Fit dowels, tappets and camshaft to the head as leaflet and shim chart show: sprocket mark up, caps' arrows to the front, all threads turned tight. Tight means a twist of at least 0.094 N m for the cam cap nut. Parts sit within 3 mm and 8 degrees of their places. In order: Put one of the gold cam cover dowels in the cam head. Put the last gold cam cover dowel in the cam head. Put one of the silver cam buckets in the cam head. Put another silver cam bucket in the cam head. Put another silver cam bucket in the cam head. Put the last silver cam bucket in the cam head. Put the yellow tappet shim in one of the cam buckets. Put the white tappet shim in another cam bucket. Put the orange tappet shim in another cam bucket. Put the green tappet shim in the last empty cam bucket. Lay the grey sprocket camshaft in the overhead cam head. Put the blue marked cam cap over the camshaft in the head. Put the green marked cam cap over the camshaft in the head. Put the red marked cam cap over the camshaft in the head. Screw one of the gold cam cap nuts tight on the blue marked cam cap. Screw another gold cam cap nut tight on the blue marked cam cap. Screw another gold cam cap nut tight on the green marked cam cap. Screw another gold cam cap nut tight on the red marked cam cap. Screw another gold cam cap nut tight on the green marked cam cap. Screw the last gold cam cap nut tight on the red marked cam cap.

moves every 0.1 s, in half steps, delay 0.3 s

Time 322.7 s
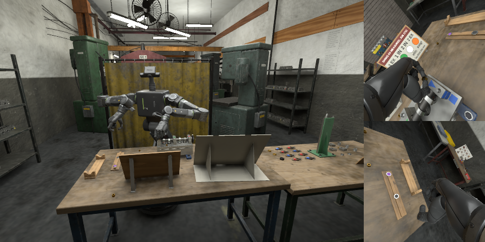C516 R384605547492599508431500427018t517524607i517570608m506543574r490540566l478539560e341559610 L462621541498600494545506589002t518466606i519442608m507456564r490459558l479459552e547585596

L496498502500542500500r500499499
L496498502499534502500i504517488r500499499
L496498505499524502500
L496498505500518500500
L498498503500500500500
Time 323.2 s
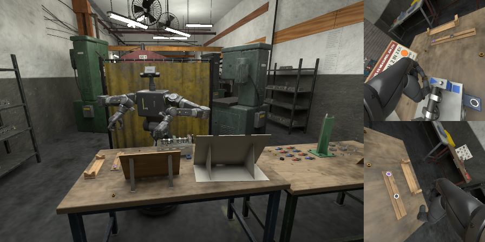C516 R384604547492599508431500427018t517524607i517570608m506543574r490540566l478539560e341559610 L462621540496600496571506570002t520466606i518442608m507455563r490458556l478458551e549583597

hold
hold
hold
hold
Lt499485492
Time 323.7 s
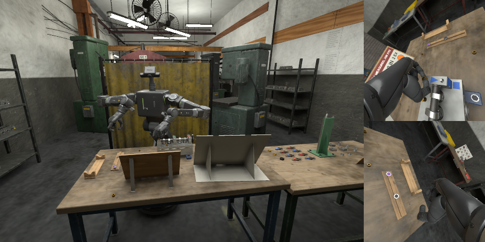C516 R384605547492599508431500427018t517524607i517570608m506543574r490540566l478539560e341559610 L462621540495600496577506564002t521466606i518442609m507455563r490458556l478458551e549583598

L498496503t499492496i502509495
Lt500501500i500501500
Li500499500
L498494503t500502500i500498500
L500482503t500503501i500498500
L498472503t500504500i499497500
L482466514500494500500t499505500i499493499m500501505r500502503l500501501
L460470527501488498500t497502499m500501506r500502506l501502505
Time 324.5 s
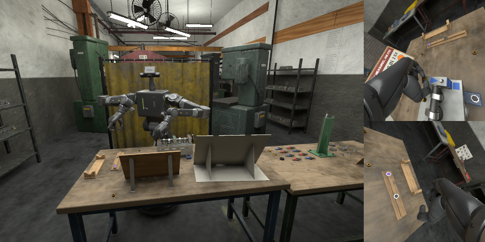C516 R384605547492599508431500427018t517524607i517570608m506543574r490540566l478539560e341559610 L461620541495600496577506563005t521468607i518440609m507455563r490458556l478458551e549582597

L432482544502482497500i500497499m500500506r500502506l500501504
L409496557502476497500m500500506r500500503l500501503
L399512564504472498500m500500505r500500502l500500502
L399524567504470498500r500500502
L402540567502472497500r500500502l501500502
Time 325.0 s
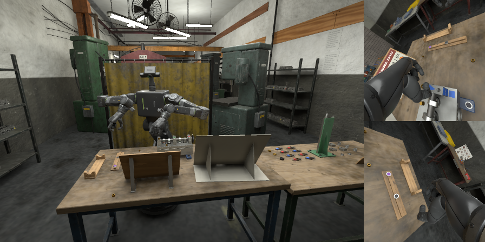C516 R384604547492599508431500427018t517524607i517570608m506543574r490540566l478539560e341559610 L452614547496600497571505571012t518472606i517434608m507456569r490460562l478460555e541586590

L405554563502474497500r500500502
L416572555502476497500r500500502l500500502e398560483
L428588549501480498500e417560500
L452594534501486498500e449554514
L472592521501492498500e476546522
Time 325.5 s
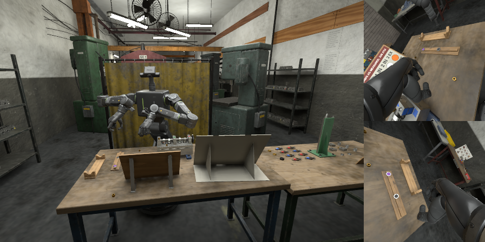C516 R384605547492599508431500427018t517524607i517570608m506543574r490540566l478539560e341559610 L427624563499600499551501586012t518472606i518434608m507456574r490460565l479460558e513601580

L488568509l501501501
L496544505
L500520503
hold
hold
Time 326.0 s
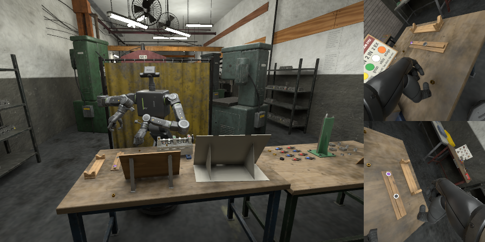C516 R384604547492599508431500427018t517524607i517570608m506543574r490540566l478539560e341559610 L418645569501600500543500590012t518472606i518434608m507456574r490460566l478461559e506610583

hold
L499508502
L500518500499500502500
L502530501
L502534501
L499528502
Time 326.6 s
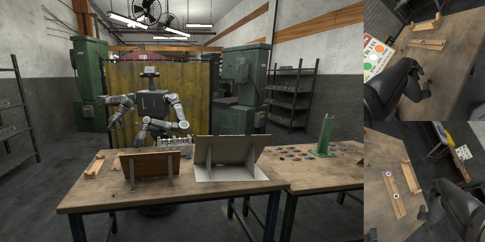C516 R384605547492599508431500427018t517524607i517570608m506543574r490540566l478539560e341559610 L418649569500600500544500590012t518472606i518434608m507456574r490460566l479461560e507612585

L499518502
hold
L500502503
hold
Lt500495500i501505500
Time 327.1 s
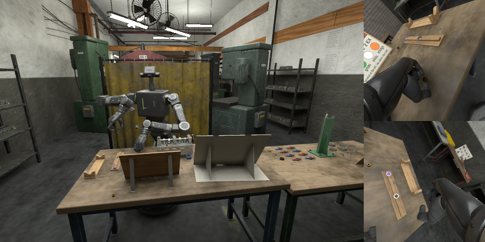C516 R384605547492599508431500427018t517524607i517570608m506543574r490540566l478539560e341559610 L418655569500600500544501590012t518472606i518434608m507456574r490460566l479461560e508614587

hold
Li500505500
Li500505500
Li500505500
Lt500498500i501505500
Lt500500499i500501499
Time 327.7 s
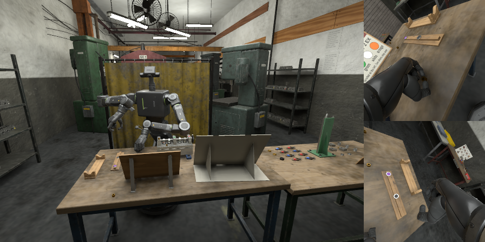C516 R384605547492599508431500427018t517524607i517570608m506543574r490540566l478539560e341559610 L418656569500600500543501590005t518467606i518439608m507456574r490460566l479461560e508615587

Lt500498498i500502498m500500499r500500498l500499498
Lt501495497i501504496m500500497r500500497l501500497
Li501505497r500500497l501500497
Lt500495498i501506497m500500497r500500497l501500497
Lm500500497r500500497
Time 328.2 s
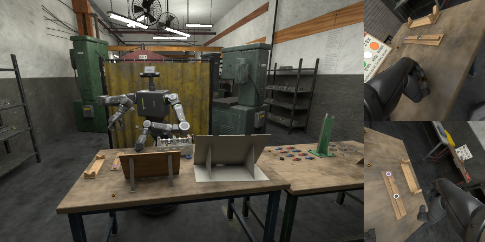C516 R384605547492599508431500427018t517524607i517570608m506543574r490540566l478539560e341559610 L418656569500600499543501590003t518467606i518442608m507456573r490460565l479461559e508615587

Li501507497m500500497r500500497l500500498
Lm500500497r500500497l500500498
hold
L500496500m500500497r500499498l500499498
L499488502
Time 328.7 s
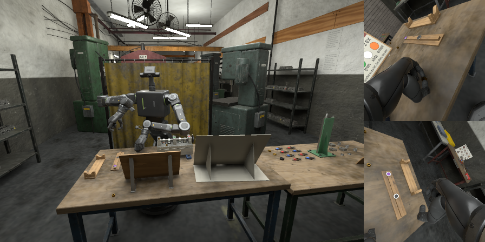C516 R384605547492599508431500427018t517524607i517570608m506543574r490540566l478539560e341559610 L418656569500600499543501590002t518466606i518442608m507456568r490460560l479461555e508615587

L499476502m500500497r500499498l500499498
L502458501
L507440500500502500500e503474480
L522420494500508500500m500499499r499498499l500499499e519458474
L537404488500514500500e541444476
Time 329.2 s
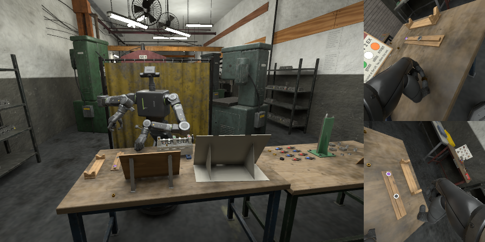C516 R384605547492599508431500427018t517524607i517570608m506543574r490540566l478539560e341559610 L418653569500600499543501590002t518466606i518442608m507456564r490459557l479460552e508613586

L558398479500522500500
L572406474501528498500
L584418471501534498500
L590428467503536500500
L596440465502538501500
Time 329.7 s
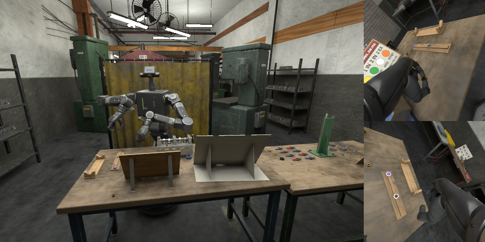C516 R383604547492599508431500427018t517524607i517570608m506543574r490540566l478539560e341559610 L425634566499600499552501586002t518466606i518442608m507455562r490458556l478458551e516603582

L596452465500538500500
L588464469500534500500
L572478474500528500500
L545500484500518500500
L519516494500510500500
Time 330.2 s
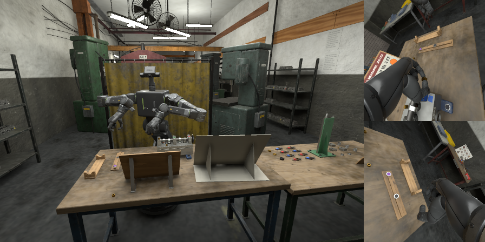C516 R384605547492599508431500427018t517524607i517570608m506543574r490540566l478539560e341559610 L451616556500600500578500563002t518466606i518442608m507455562r490457556l478458551e546582593

L504514501
hold
L498500503
hold
hold
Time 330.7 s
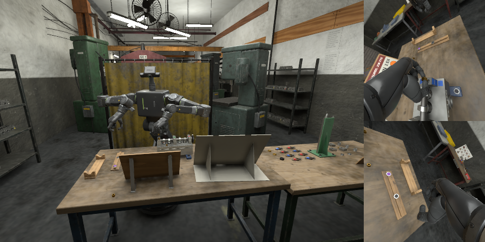C516 R384605547492599508431500427018t517524607i517570608m506543574r490540566l478539560e341559610 L459617553500600500585500553002t518466606i518442608m507455562r490457556l478458551e550579598

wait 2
L500500503
L500502503
L500504503
L500504503
L499504502
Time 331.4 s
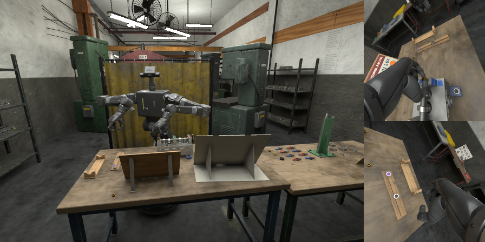C516 R384605547492599508431500427018t517524607i517570608m506543574r490540566l478539560e341559610 L460617553500600500585500553002t518466606i518442608m507455562r490457556l478458551e550580598

L499502502
L498502503
L498502503
L499502502
L499502502
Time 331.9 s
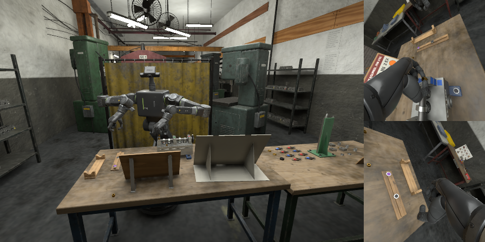C516 R384605547492599508431500427018t517524607i517570608m506543574r490540566l478539560e341559610 L460619553500600500585500553002t518466606i518442608m507455562r490457556l478458551e550580598

hold
L499498502
hold
hold
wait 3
Lt501492497
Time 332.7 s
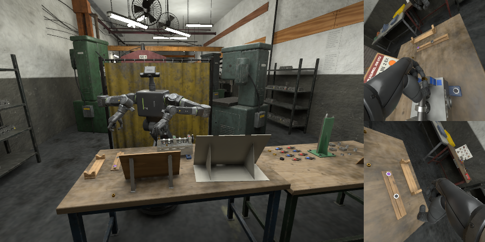C516 R384605547492599508431500427018t517524607i517570608m506543574r490540566l478539560e341559610 L460619553500600500585500553002t518466606i518442608m507455562r490457556l478458551e550580598

Lt501497499i501501499m500500501r500500501l500500501
Lt500502500i500495500m500500502r500501502l500501502
Lm500500503r500501503
Lt500502499m500500503l501501502
Lt501501500i499499500r500500502
Lm500500502l501500501
Lt501499500i500501500r500500501l500500501
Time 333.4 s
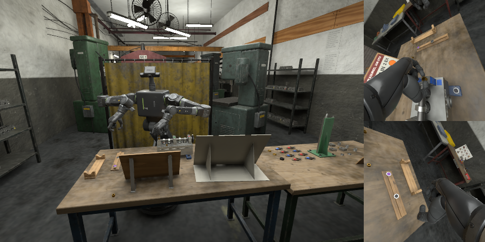C516 R384605547492599508431500427018t517524607i517570608m506543574r490540566l478539560e341559610 L460620553500600500585500553007t518468606i518438608m507455565r490459559l478460553e550580598

Lt501496499i501505499r500500501l500500501
Lt500492498i501509498m500500501r500500501
Lt500491497i502510497r500500501
Lt498492497l501500501
Lm500500501
Lt497492496i501508496r500500501
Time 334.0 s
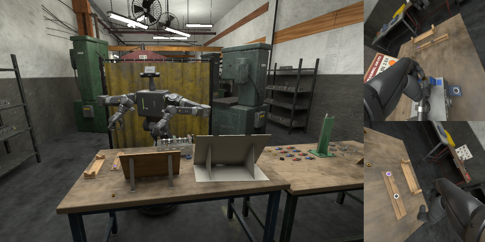C516 R384604547492599508431500427018t517524607i517570608m506543574r490540566l478539560e341559610 L460619553500600500585500553003t519466606i519442608m507455568r490459561l478460555e550580598

Li502508496
Lt497491496
Li502509496
Lt498490496
L499498502t499489496i500509496
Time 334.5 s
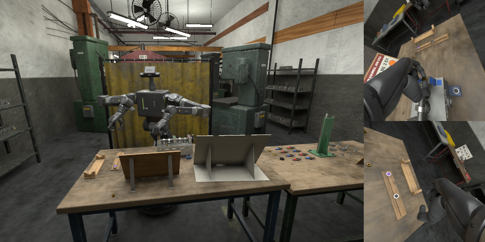C516 R384605547492599508431500427018t517524607i517570608m506543574r490540566l478539560e341559610 L460619553500600500585500553002t516466606i522443608m507455569r490458562l479460555e550580598

hold
Lt497499500i502500500
Lt496501500i503497500
Li502496500
Lt501502499i499495500
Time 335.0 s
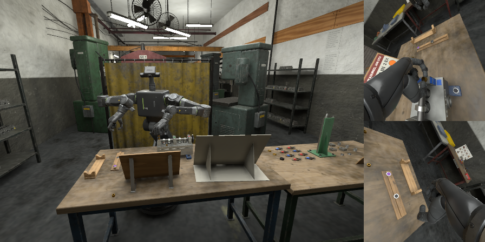C516 R384604547492599508431500427018t517524607i517570608m506543574r490540566l478539560e341559610 L460619553500600500585500553000t511465607i526445608m507455569r490458562l479460555e551580599

Lt507503499i494495500
Lt510503500i491496500
Lt509501500i492499500
Lt505498499i496503499
Lt502494498i500508498
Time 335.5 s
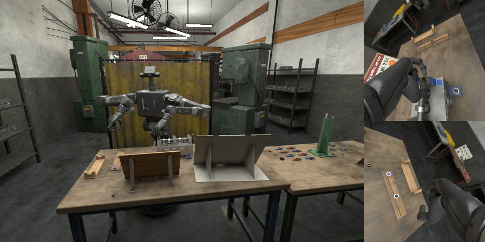C516 R384605547492599508431500427018t517524607i517570608m506543574r490540566l478539560e341559610 L460619553500600500585500553007t514468606i522438608m507455569r490458562l479460555e550580598

Lt501491497i502510497
Lt499492498i502509497
Lt498492497
Lt498492497
Lt498492496
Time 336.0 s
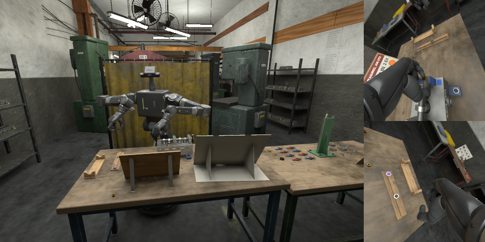C516 R384604547492599508431500427018t517524607i517570608m506543574r490540566l478539560e341559610 L460619553500600500585500553003t518466606i519442608m507455569r490458562l479460555e550580598

Lt499491496i502508496
Lt498491496
Lt499490496i502509496
Lt499490497
Li499509496
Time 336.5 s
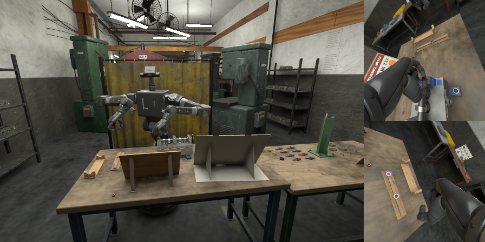C516 R384605547492599508431500427018t517524607i517570608m506543574r490540566l478539560e341559610 L460619553500600500585500553001t515466606i522443608m507455569r490458562l479460555e551580598

Lt497498500i502501500
Lt496501499i503499499
Lt496501499i504497499
Lt500502499i501496499
Lt505502500i496495500
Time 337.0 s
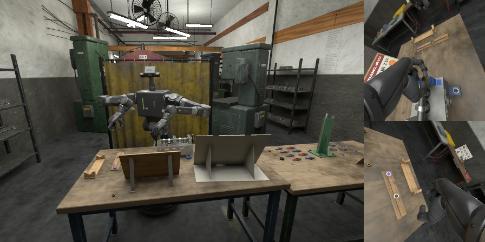C516 R384605547492599508431500427018t517524607i517570608m506543574r490540566l478539560e341559610 L460619553500600500585500553000t510465607i527444608m507455569r490458562l479460555e551580598

Lt509503500i491496500
Lt510502500i491497501
Lt507500499i495501500
Lt503496499i499506499
Lt500492498i501510497
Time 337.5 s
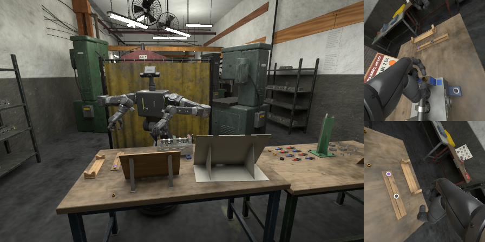C516 R384604547492599508431500427018t517524607i517570608m506543574r490540566l478539560e341559610 L460619553500600500585500553007t517468606i520438608m507455569r490458562l479460555e550580598

Lt500491497i501510497
Lt498491497
hold
Lt497491496i502509495
Lt498491496i503509495
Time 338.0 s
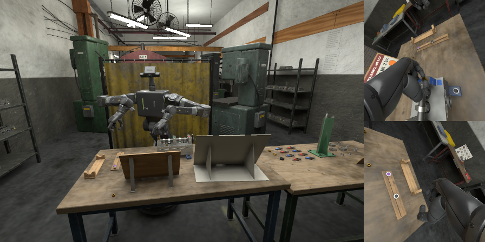C516 R384604547492599508431500427018t517524607i517570608m506543574r490540566l478539560e341559610 L460619553500600500585500553003t519467606i518442608m507455569r490458562l479460555e550580598

Lt498491496
Lt498490496i502509496
Li501509496
hold
Lt501490496
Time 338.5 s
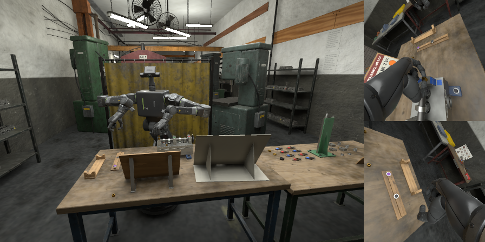C516 R384605547492599508431500427018t517524607i517570608m506543574r490540566l478539560e341559610 L460619553500600500585500553001t514465606i522443608m507455569r490458562l479460555e550580598

Lt497499500i503499500
Lt496501500i504497500
Li503496500
Lt502503499i498496500
Lt508503499i493496500
